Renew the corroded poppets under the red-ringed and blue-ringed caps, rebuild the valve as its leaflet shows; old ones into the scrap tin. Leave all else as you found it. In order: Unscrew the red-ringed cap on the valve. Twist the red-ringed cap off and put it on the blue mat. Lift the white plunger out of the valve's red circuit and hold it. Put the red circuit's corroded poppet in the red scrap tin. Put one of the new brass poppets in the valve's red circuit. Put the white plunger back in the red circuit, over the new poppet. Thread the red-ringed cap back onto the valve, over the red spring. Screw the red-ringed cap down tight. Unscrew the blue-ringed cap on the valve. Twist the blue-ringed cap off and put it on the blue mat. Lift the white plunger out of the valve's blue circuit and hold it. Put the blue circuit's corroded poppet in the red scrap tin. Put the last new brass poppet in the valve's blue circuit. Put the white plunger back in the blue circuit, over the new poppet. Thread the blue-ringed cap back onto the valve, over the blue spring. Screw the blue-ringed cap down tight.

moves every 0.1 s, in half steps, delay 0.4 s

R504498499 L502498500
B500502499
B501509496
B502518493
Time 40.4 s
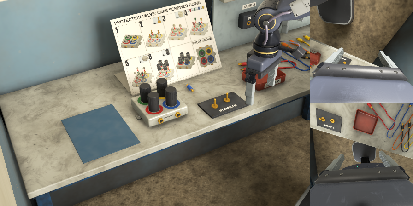C535 R613651567500600500565500576110e686565574 L569663484500600500435500424110e632564459

B504527489
B505535485
B506542482
B507550479
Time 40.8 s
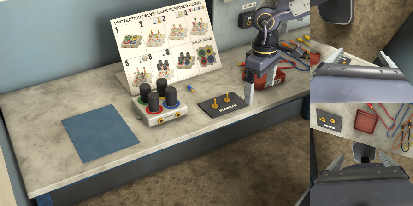C535 R611650566500600500566500575110e684565572 L567663484500600500434500425110e628564457

R500500498 B508557476
B509561474
B509566471
B510568471
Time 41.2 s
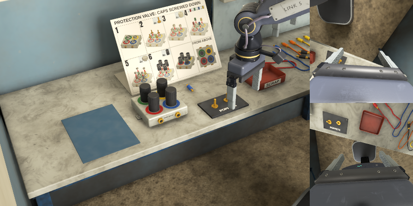C535 R603651560500600500569500572110e678565564 L555663479500600500431500428110e618564452

B510571470
B511573469
B511571469
B511571469
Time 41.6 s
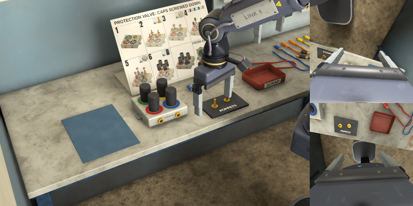C535 R584651548500600500575500566110e657565544 L529663472500600500425500434110e587564438

B510568471
B509564473
L504498499 B508558475
B507552478
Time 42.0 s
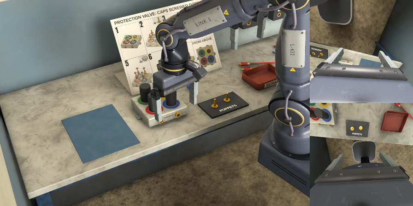C535 R564651538500600500581500559110e637565527 L503663467500600500419500441110e558564428

B506545481
B505539484
B504530487
R504498499 B503522491
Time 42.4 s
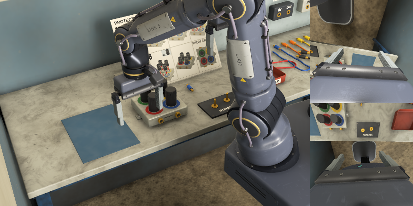C535 R549651531500600500585500553110e623565517 L483663465500600500415500447110e538564423

B502513494
hold
hold
hold
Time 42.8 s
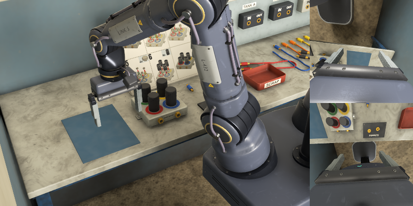C535 R538651527500600500587500549110e609565509 L469663464500600500413500451110e519564419

hold
hold
hold
hold
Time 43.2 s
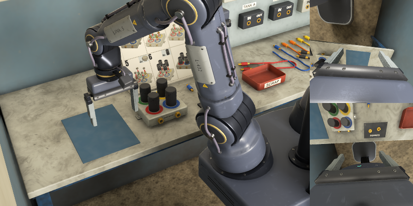C535 R537651527500600500587500549110e608565508 L468663464500600500413500451110e518564418

R513510508500498500460 L509506519500522500460
R527526516500496500460 L517514540500548500460
R541544530500494500460 L524522563500576500460
R553556538500494500460 L528528576500596500500
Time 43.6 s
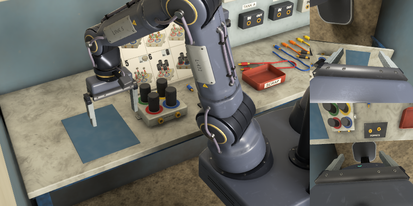C535 R537651527500600500587500549110e608565508 L468663464500600500413500451110e518564419

R560562543500492502460 L532532586500608500500
R560564545500492502460 L532532588502608502460
R562566545500490500465 L535532590502608502469
R560566543500490500500 L532530588502608500500
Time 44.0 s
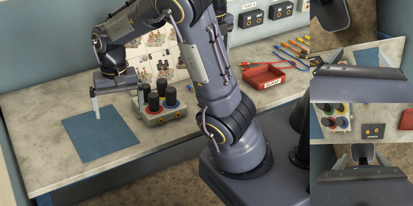C535 R544659533501600500585500552073e611565511 L472668476500600499400500500097e511565425

R560564543502492500500 L533532590500610500500
R555558538502494500500 L532532588500608500500
R543544530500494500500 L532534588502608500500
R529530520 L532532588502608500500
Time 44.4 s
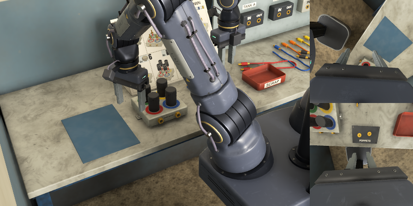C535 R557673542500600500581500558024e613567516 L478675495500600499430500571059e501568437

R513512508500498500500 L532532586502608500500
L532532586502608500500
L529536580502608500500
R502500500 L524542571500606500500
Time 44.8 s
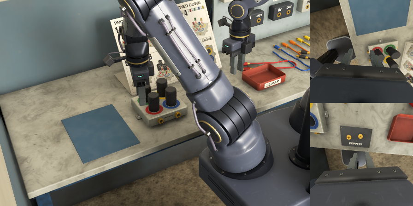C535 R565683549500600500579500561024e613568521 L484681511500600500491500600052e494573449

L515554544500596502500
L509564521502590500500
L503560504502574500500
L500544500502552500500
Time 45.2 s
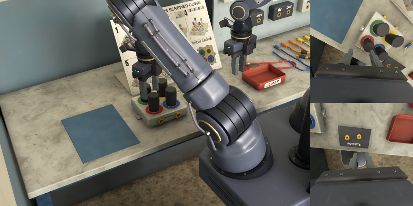C535 R566684549500600500579500561024e613569522 L490689529500600499564500577052e487583464

R502498498 L502524498502528500500
L502508498500510500500
hold
hold
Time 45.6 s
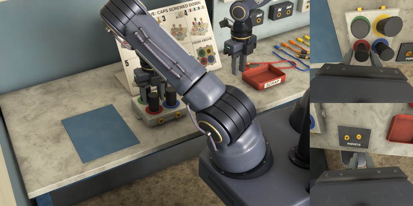C535 R566684549500600500579500561024e613569522 L491701534500600500596500527052e481594472

hold
hold
hold
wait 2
R502498498 L502496498
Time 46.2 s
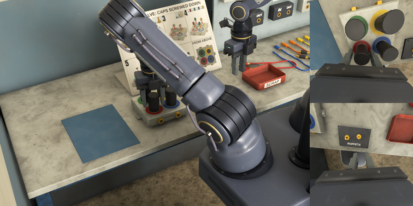C535 R566684549500600500579500561024e613569522 L491703534500600500598500520052e479596474

hold
L504498497
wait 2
L502498500
L502498502500500500460
L502498502500500500460
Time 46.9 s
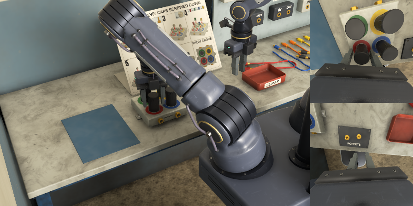C535 R566684549500600500579500561024e613569521 L491703534500600500598500520052e479596473

L502498500500500500460
hold
L502498498500500500460
hold
L502498498500496500500
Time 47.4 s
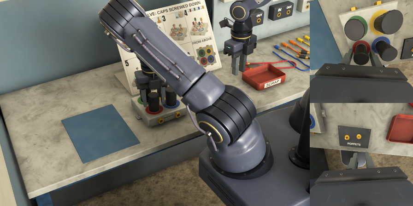C535 R566684549500600500579500561024e613569521 L491703534500600500598500520047e479596474

L502498498500472500500
L502498498500442500500
L502498498500412500500
L502498498500392502500
L502498498500386502500
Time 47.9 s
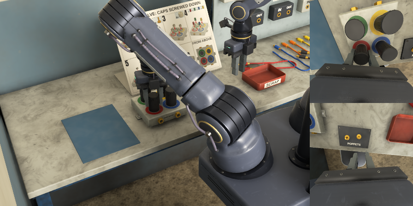C535 R566684549500600500579500561024e613569521 L491703534500600500597500522038e480595474

L502498498500382500500
L502498498500384500500
L502498498500384502500
R502498498 L502498498500382502500
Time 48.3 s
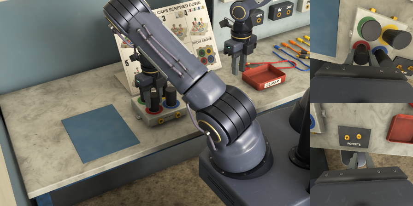C535 R566684549500600500579500561024e613569521 L491703534500600500564500577038e485592476

L502498498500382500500
L502498498500384500500
L502498498500384500500
L502498498500384500500
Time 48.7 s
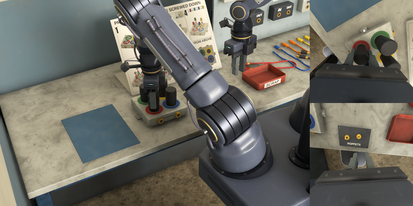C535 R566684549500600500579500561024e613569521 L491703534500600500485500599038e491588479

L502498498500382500500
L502498498500384500500
L504498497500384500500
L504498497500384500500
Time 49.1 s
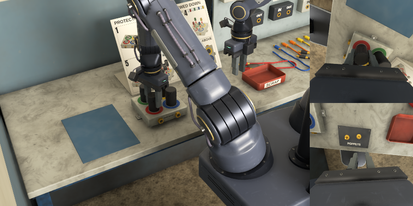C535 R566684549500600500579500561024e613569521 L491703534500600501416500554038e498585482

L504498497500384500500
L504498497500384500500
L504496497500382500500
L504496497500382500500
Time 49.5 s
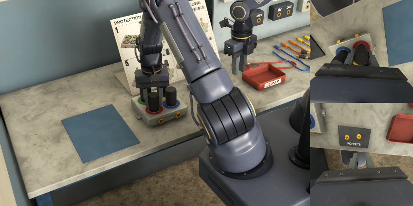C535 R566684549500600500579500561024e613569521 L491703534500600500404500473038e506583486

L504496497500384500500
L504496497500384500500
L504496497500384500500
L504496497500384500500
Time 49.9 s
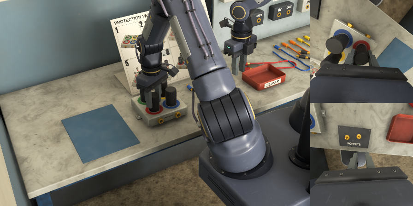C535 R566684549500600500579500561024e613569521 L491703534499600500447500415038e513583489

L504496497500384500500
L504496497500382500500
L504496497500386500500
L504496497500386500500
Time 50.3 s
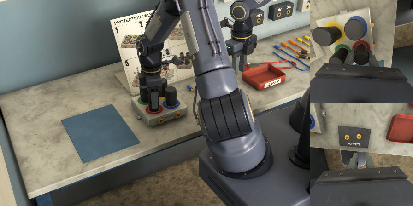C535 R566684549500600500579500561024e613569521 L491703534500600500538500407038e524584494

L504496497500386500500
L504496499500400500500
L502496500500424500500
L502496500500458500500
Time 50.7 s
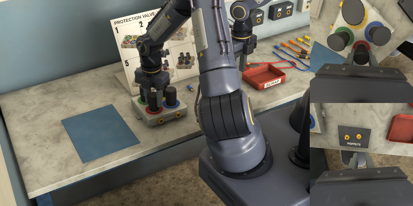C535 R566684549500600500579500561024e614569521 L491703534500600500594500466038e533587499

hold
hold
hold
L502498498500500500500
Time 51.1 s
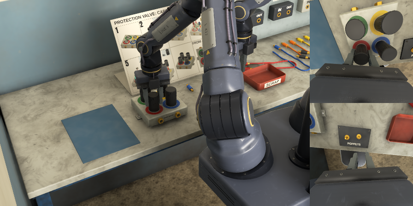C535 R566684549500600500579500561024e613569521 L491703534500600500597500526038e538590502

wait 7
L502498498500500500512
hold
hold
hold
hold
hold
L500500498500506500500
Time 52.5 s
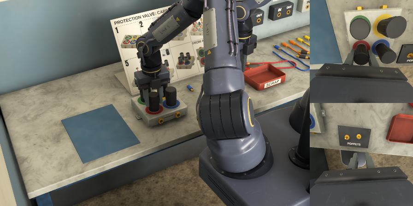C535 R566684549500600500579500561024e613569521 L491703534500600500594500533038e539590502

L500498500500532500500
L500496500502560500500
L502496498502588500500
L501498496500606500500
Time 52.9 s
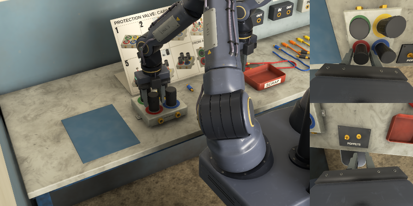C535 R566684549500600500579500561024e613569521 L491703534500600500595500532050e539590502

L500498498500616500500
L500498500500618500500
L500500498500618500500
L500500498500614500500
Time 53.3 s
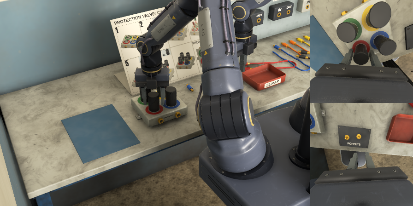C535 R566684549500600500579500561024e613569521 L492702534500600500597500475050e533587499

L502498498500616500500
L502498500500618500500
L502498498500616500500
L500498498500616500500
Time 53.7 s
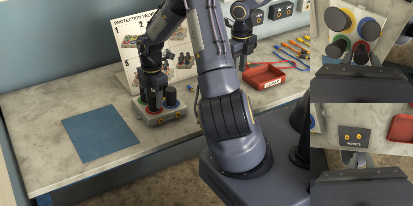C535 R566684549500600500579500561024e613569521 L491703534500600500545500411050e523584494

L500498498500616500500
L502500500500614500500
L502500500500616500500
L502498498500616500500
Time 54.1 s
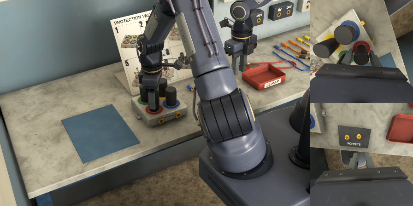C535 R566684549500600500579500561024e613569521 L491702534499600500462500407050e514583489

L500498498500616500500
L502500498500614500500
L500498498500618500500
L502498498500616500500
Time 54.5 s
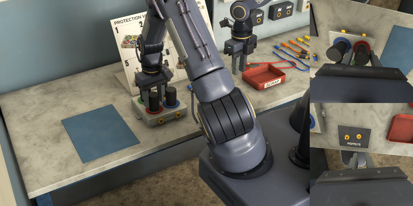C535 R566684549500600500579500561024e613569521 L491702534499600500406500467050e505583485

L500498500500618500500
L502500498500616500500
L502500498500616500500
L502500498500614500500
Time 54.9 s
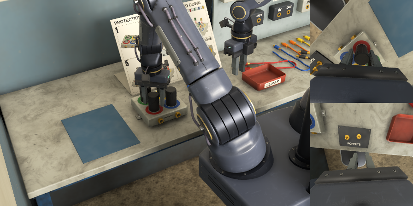C535 R566684549500600500579500561024e613569521 L491702534500600501408500539050e499585482

L502500500500616500500
L502498500500614500500
L500498500500616500500
L500498498500618500500
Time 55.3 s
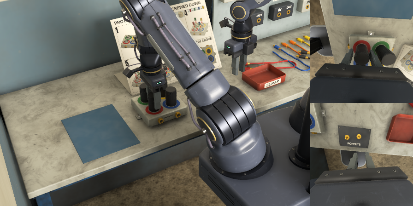C535 R566684549500600500579500561024e613569521 L491703534500600500479500598050e490589478

L502500498500616500500
L502500498500612500500
L502498498500594500500
L502498500502572500460
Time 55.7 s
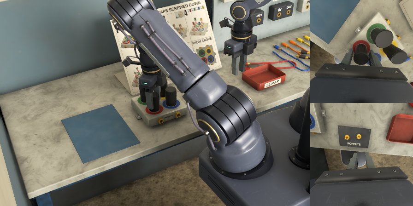C535 R566684549500600500579500561024e613569521 L491703534500600500558500581050e483593475

L502498500502540500460
L502500498500514500460
hold
hold
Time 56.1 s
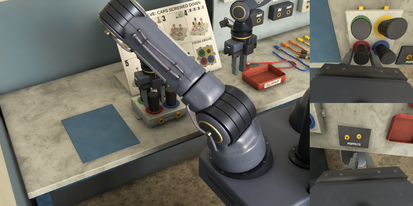C535 R566684549500600500579500561024e613569521 L491702534500600500595500531050e480595473

L502498500500500500461
L502498500500494500500
L502498500500470500500
L502498500500440500500
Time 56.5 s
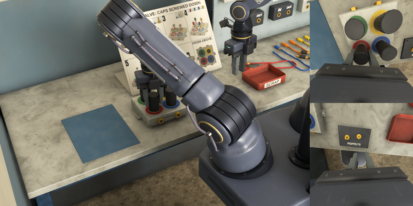C535 R566684549500600500579500561024e613569521 L491703534500600500598500520038e478596473

L502498500500410500500
L502498500500392500500
L502498500500384500500
L502498500500384500500
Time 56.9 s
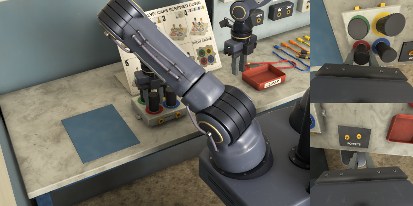C535 R566684549500600500579500561024e613569521 L491703534500600500594500533038e479596473

L502498500500382500500
L502498498500382500500
L502496498500382500500
L502496498500384500500
